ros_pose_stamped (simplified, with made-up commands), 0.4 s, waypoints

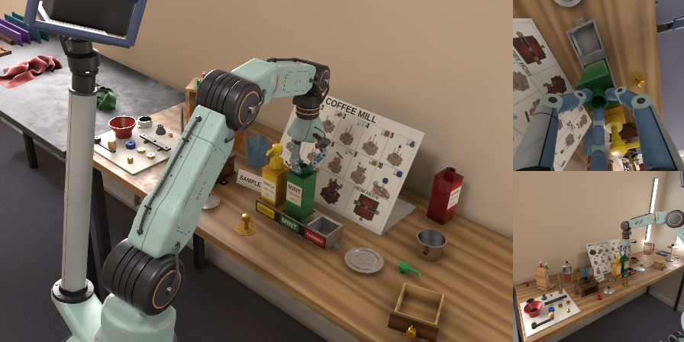R 520 194 192, -2 0 -100, -77 64 1, 21, tips 0 -19 146, 17 10 147, -15 9 146. Base. Camera -396 -837 1036, 50 68 -53, 81 -58 3
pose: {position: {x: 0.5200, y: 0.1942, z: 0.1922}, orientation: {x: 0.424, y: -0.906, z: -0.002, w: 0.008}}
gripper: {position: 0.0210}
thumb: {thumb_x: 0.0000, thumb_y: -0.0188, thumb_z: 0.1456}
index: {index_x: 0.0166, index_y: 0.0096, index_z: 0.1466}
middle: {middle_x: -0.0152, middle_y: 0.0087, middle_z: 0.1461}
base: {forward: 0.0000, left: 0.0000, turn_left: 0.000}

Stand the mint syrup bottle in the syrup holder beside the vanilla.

pose: {position: {x: 0.5191, y: 0.1941, z: 0.1869}, orientation: {x: 0.424, y: -0.906, z: -0.001, w: 0.007}}
gripper: {position: 0.0063}
thumb: {thumb_x: 0.0000, thumb_y: 0.0006, thumb_z: 0.1350}
index: {index_x: -0.0095, index_y: -0.0063, index_z: 0.1286}
middle: {middle_x: 0.0105, middle_y: -0.0047, middle_z: 0.1292}
